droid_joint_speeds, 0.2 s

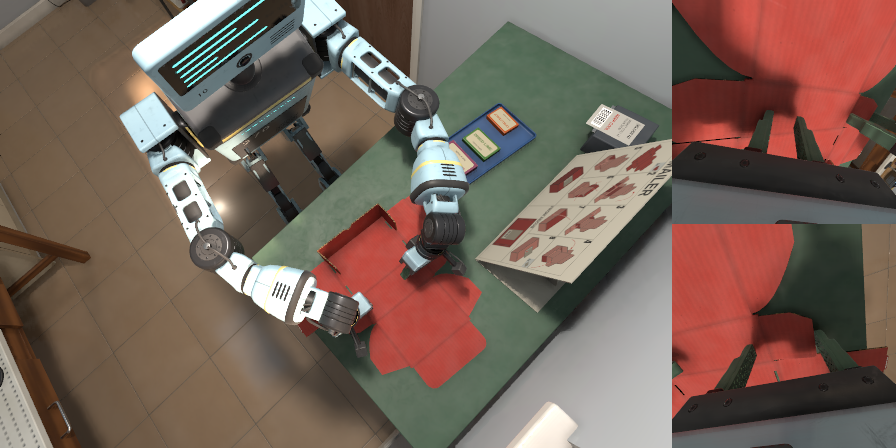R joints 118 12 -91 45 93 -86 32, 674 -135 24, 0 6 -100, 1 -100 -6, 82. L joints 112 12 -81 47 100 -76 33, 670 54 22, 1 -42 -91, 0 -91 42, 30. Torso joints 367. Base. Camera 797 -93 966, -36 7 -93, 58 80 -16

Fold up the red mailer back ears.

[0.08, -0.05, 0.05, -0.04, 0.01, -0.11, 0.01, 0.27, 0.00, 0.00, 0.00, -0.01, 0.00, 0.00, -0.01, 0.73, 0.000, 0.000, 0.000, 0.00]
